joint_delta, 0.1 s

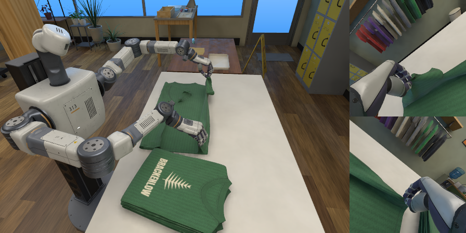R joints 92 2 -96 85 -142 68 -99, 615 157 63, 29 9 -95, 92 26 30, 0, tips 14 47 121, 22 56 125, 5 57 125, -12 52 122, -28 54 109. L joints 48 102 -44 96 84 -45 19, 499 623 148, 22 7 -97, -93 -27 -23, 0, tips 16 -45 121, 21 -60 125, 4 -56 123, -12 -55 122, -28 -57 109. Torso joints 558. Base. Camera 816 -496 711, -35 72 -60, 91 42 -3

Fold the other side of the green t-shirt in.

R500510491541462518534500t507530481i498480491m500489495r500501500l500499500 L525578426565533583506500t501490495i499509497m500502499r500500500l500500500 B500500500
